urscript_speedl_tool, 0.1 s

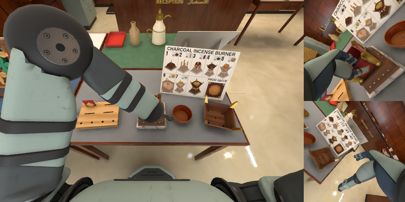R 471 239 179, 0 100 0, 0 0 100, 81, tips 13 -11 103, 20 89 104, 5 90 105, -9 34 55. L -4 511 299, -1 100 5, -3 5 -100, 10, tips 12 -27 104, 19 -50 105, 5 -49 105, -8 -36 47. Base. Head 0 55. Camera 656, 0 82 57, 100 0 0

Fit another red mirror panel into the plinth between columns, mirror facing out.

speedl(in_tool([0.000, 0.000, 0.000, 0.00, 0.00, 0.00]), a=5) # right
rq_move(0) # right
set_thumb([0.000, 0.000, 0.000]) # right
set_index([0.000, 0.000, 0.000]) # right
set_middle([0.000, 0.000, 0.000]) # right
set_ring([0.000, 0.000, 0.000]) # right
speedl(in_tool([0.000, 0.000, 0.000, 0.00, 0.00, 0.00]), a=5) # left
rq_move(208) # left
set_thumb([-0.001, -0.015, 0.001]) # left
set_index([0.000, 0.000, 0.000]) # left
set_middle([0.000, 0.000, 0.000]) # left
set_ring([0.000, -0.008, 0.016]) # left
set_base([0.000, 0.000, 0.00])
set_head([0.00, 0.00])
